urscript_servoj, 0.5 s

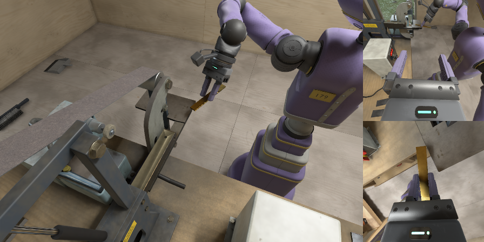R joints 61 122 -37 131 -82 69 44, 274 -354 227, 49 -16 -86, -37 -93 -3, 19. L joints 77 44 -21 86 -41 90 -41, 348 121 369, -16 -98 -15, -99 16 -4, 68. Torso joints 310. Camera 705 -243 649, -57 -26 -78, -39 92 -3
servoj([1.0608, 2.1270, -0.6400, 2.2932, -1.4283, 1.2049, 0.7687]) # right
rq_move(183) # right
servoj([1.3394, 0.7716, -0.3681, 1.4983, -0.7217, 1.5785, -0.7114]) # left
rq_move(0) # left
set_torso([0.310])

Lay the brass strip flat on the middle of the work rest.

servoj([0.9194, 2.1492, -0.5510, 2.2268, -1.5229, 1.3094, 1.1116]) # right
rq_move(255) # right
